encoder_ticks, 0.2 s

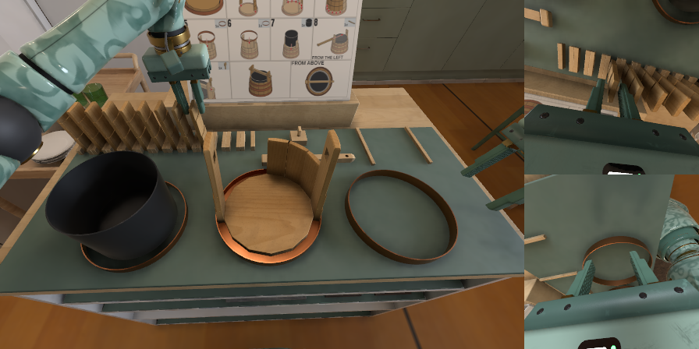R joints 54 91 -33 115 144 -105 147, 408 -395 103, 0 33 -94, -100 0 0, 60. L joints 98 19 -64 67 129 -138 -83, 629 137 123, -1 -5 -100, 0 100 -5, 24. Torso joints 207. Base. Camera 202 -3 413, 62 -2 -78, -3 -100 0
2659,3088,1670,3352,3692,850,3723,60,3164,2259,1324,2806,3515,477,1109,24,207,0,0,2048

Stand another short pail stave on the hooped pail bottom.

2659,3088,1670,3352,3692,850,3723,60,3164,2261,1323,2808,3517,476,1109,0,207,0,0,2048
